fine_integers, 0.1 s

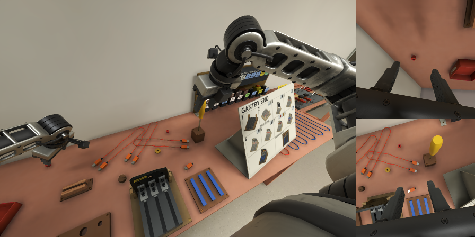R 386 -250 310, 37 0 -93, 0 -100 0, 44. L 569 307 115, 30 51 -81, -87 50 0, 60. Base. Camera 118 -35 535, 70 -31 -64, -41 -91 0
38576,-25015,30969,-30834,61,-5939,4446,56926,30727,11492,-12794,22196,4172,5990,0,0,0

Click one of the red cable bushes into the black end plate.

38576,-25016,30971,-30834,60,-5941,4446,57746,32103,10587,-12417,21543,4596,3439,-9,0,0
